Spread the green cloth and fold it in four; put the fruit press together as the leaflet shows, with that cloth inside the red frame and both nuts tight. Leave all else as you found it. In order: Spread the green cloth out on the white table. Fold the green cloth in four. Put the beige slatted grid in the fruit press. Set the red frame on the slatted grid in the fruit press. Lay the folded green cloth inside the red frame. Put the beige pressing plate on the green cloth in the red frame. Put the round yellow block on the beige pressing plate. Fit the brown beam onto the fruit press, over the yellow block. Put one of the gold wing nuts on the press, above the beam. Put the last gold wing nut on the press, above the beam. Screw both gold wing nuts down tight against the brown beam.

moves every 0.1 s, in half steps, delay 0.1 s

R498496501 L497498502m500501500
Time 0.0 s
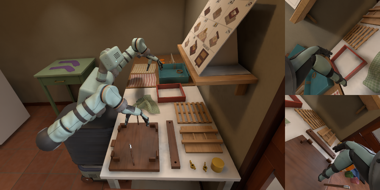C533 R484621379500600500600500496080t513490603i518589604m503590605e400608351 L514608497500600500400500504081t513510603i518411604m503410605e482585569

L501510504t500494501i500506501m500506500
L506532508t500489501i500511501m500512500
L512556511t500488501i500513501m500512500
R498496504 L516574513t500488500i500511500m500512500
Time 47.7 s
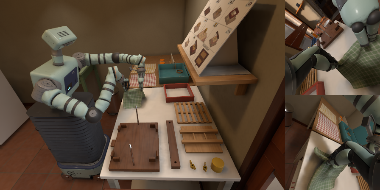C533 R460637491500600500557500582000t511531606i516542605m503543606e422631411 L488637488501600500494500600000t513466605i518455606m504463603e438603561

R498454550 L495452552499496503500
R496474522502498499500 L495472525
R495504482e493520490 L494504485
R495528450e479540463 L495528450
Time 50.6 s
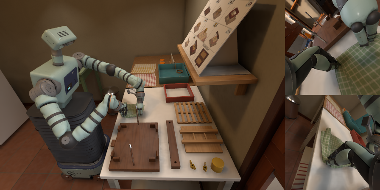C533 R456663445500600500556500583000t512531606i516541605m503542606e393647382 L485663444500600500492500600000t513466605i518455606m504463603e433612517

hold
Rt502514495i501495498m500499498
Rt501500498i502508500m500509499
Rt501491498i501515501m500514500
Rt501489499i500515500m500515500
Rt500489499i500514499
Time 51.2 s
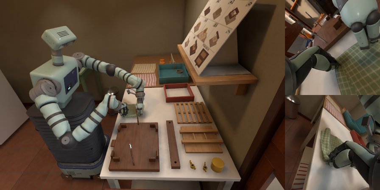C533 R456663445500600500556500583011t513527605i518550606m503552605e393647382 L485663444500600500492500600000t513466605i518455606m504463603e433612517

Rt500495500i500506500m500504500
hold
hold
R499496503
R499492503
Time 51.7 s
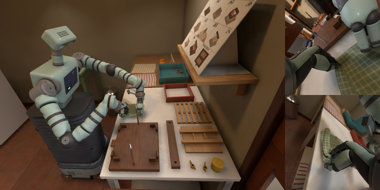C533 R456663445500600500556500583026t513520605i517559606m503559605e393647382 L485663444500600500492500600000t513466605i518455606m504463603e433612517

R498472501
R502452499500502500500t500498500i500502500m500502500
R510448493500512500500t500493500i500507500m500507500
R517452486500522500500t500488500i500512500m500512500
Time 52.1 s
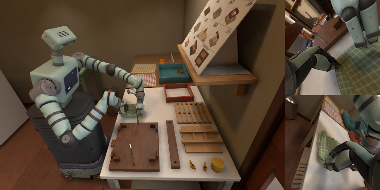C533 R457656445500600500557500582028t513519605i517560606m503560605e395643381 L485663443500600500492500600000t513466605i518455606m504463603e433612517

R522456482500530500500
R528458481500534500500e518478498
R530460480500536500500e519478499
R529458478500536500500e520474498 Lt501484494
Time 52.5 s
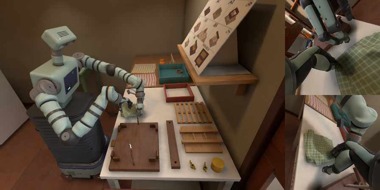C533 R463647441500600501575500566050t513508605i517571606m503571605e399637379 L485663443500600500492500600000t513466605i518455606m504463603e433612517

R529458478499534498500 Lt501491496i499507497m499495501
R529458478499534498500 L495494503t500504499i500495499m500489501
R529458478500536500500 Lt500513500i500488499m499479503
R527458479500536500500 L496490505t500516500i500487499m500482502
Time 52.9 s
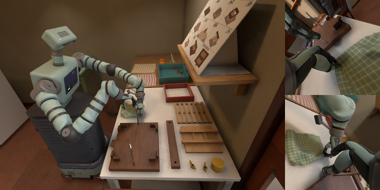C533 R470639435500600500590500544050t513508605i517571606m503571605e403630378 L485663443500600500493500600000t513466604i518452606m504456604e433612518

R529458478499534498500 L496472505m500488500
R529460478499534498500 L495450503t500505500m500496500
R525462480500532500500 L495430503
R522464482500528500500 L495418503
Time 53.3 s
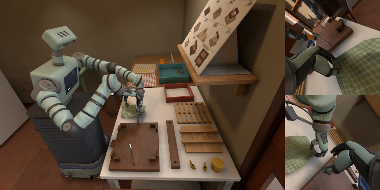C533 R477630430500600500598500518050t513508605i517571606m503571605e407622378 L485656444500600500492500600027t513480604i518441605m504441605e434610519

R512478492499518498500 L495428503
L495446503i500501500
L495468503
hold
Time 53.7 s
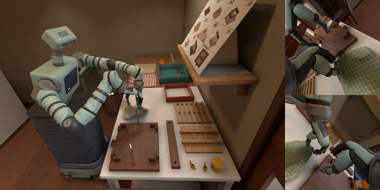C533 R479627428500600500600500507050t513508605i517571606m503571605e410617378 L484642444500600500492500600027t513480605i518441605m504441606e436603521

hold
hold
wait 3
R498496504
hold
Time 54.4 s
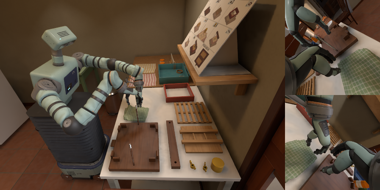C533 R479627428500600500600500508050t513508605i517571606m503571605e410617378 L484642444500600500492500600027t513480605i517442605m504441606e436602521

L498496504
hold
hold
B505505500
